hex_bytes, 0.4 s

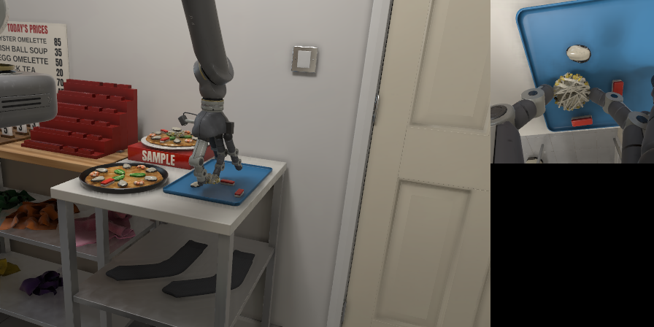R -77 323 1009, 0 100 0, 47 0 88, 48, tips 0 -38 175, 30 110 169, 0 33 178, -30 111 168. Base. Camera 379, 2 27 96, 100 -6 0

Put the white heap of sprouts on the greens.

9CA7877A780E7F9460C92800800800800800800800800800800800800800800800
